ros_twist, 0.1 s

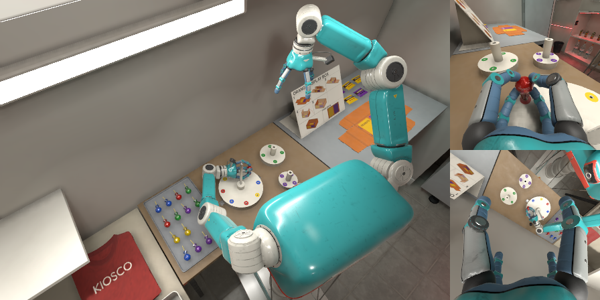R 402 -115 618, 0 0 -100, 0 100 0, 126, tips 0 -73 123, 72 0 123, 0 72 123, -72 0 123. L 472 1 77, -24 -95 -19, -72 4 69, 24, tips 0 17 123, 19 0 123, 0 -20 122, -19 0 123. Base. Camera -134 410 1163, 56 -26 -79, -45 -89 -3

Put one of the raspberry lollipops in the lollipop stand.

right_twist: {linear: {x: 0.000, y: 0.000, z: 0.000}, angular: {x: 0.00, y: 0.00, z: 0.00}}
right_gripper: {position: 0.126}
right_thumb: {thumb_x: 0.000, thumb_y: 0.000, thumb_z: 0.000}
right_index: {index_x: 0.000, index_y: 0.000, index_z: 0.000}
right_middle: {middle_x: 0.000, middle_y: 0.000, middle_z: 0.000}
right_ring: {ring_x: 0.000, ring_y: 0.000, ring_z: 0.000}
left_twist: {linear: {x: 0.000, y: 0.000, z: 0.000}, angular: {x: 0.00, y: 0.00, z: 0.00}}
left_gripper: {position: 0.009}
left_thumb: {thumb_x: 0.000, thumb_y: 0.040, thumb_z: 0.021}
left_index: {index_x: 0.052, index_y: 0.000, index_z: 0.027}
left_middle: {middle_x: -0.005, middle_y: -0.051, middle_z: 0.032}
left_ring: {ring_x: -0.050, ring_y: 0.000, ring_z: 0.030}
cmd_vel: {linear: {x: 0.000, y: 0.000}, angular: {z: 0.00}}
